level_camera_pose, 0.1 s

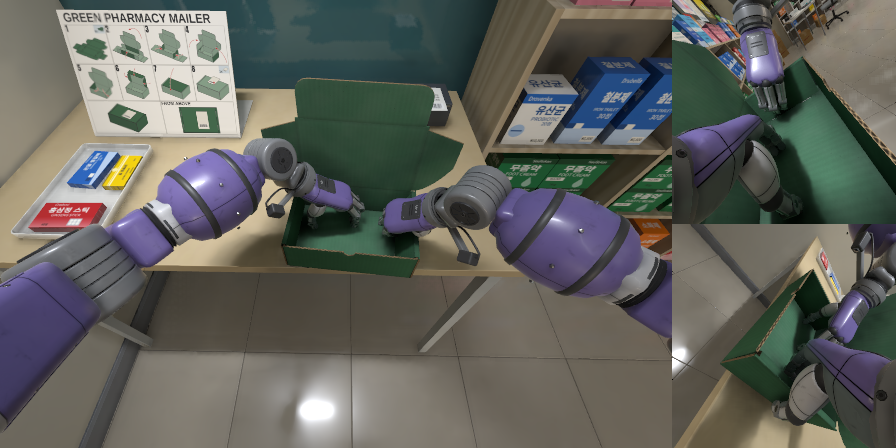R 149 513 353, 28 90 35, -95 20 24, 27, tips 15 28 123, 20 70 125, 4 70 125, -12 66 121. L -4 529 386, 0 100 7, -99 1 -11, 70, tips 14 -4 124, 20 -90 125, 4 -89 125, -13 -88 122. Base. Head 0 54. Camera 545, 0 81 59, 100 0 0
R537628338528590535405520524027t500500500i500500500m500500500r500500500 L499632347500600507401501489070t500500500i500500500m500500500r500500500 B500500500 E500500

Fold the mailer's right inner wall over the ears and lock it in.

R539630338517589541402510519011t500503499i501496500m500499500r500499500 L498636346500600506401501489067t501497501i501502500m500501500 E501500
